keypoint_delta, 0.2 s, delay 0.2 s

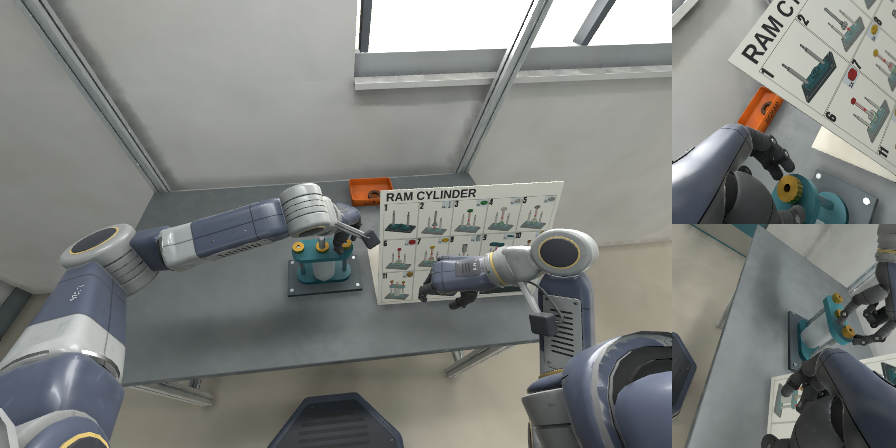R 215 517 221, 0 100 0, -97 0 25, 27, tips 15 18 124, 15 76 125, 6 44 74, -10 40 66, -22 39 60. L 22 495 358, 0 100 0, -49 0 -87, 34, tips 15 -22 124, 24 -72 126, 6 -72 125, -10 -40 66, -21 -39 59. Base. Head -5 50. Camera 649, 0 77 64, 100 0 0

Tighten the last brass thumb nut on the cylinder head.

R501500500495501501504501499t500500500i500500500m500500500l500499500 L502500500539501509458501493t500493499i499506499m500505499r500500500l500499499 B500500500
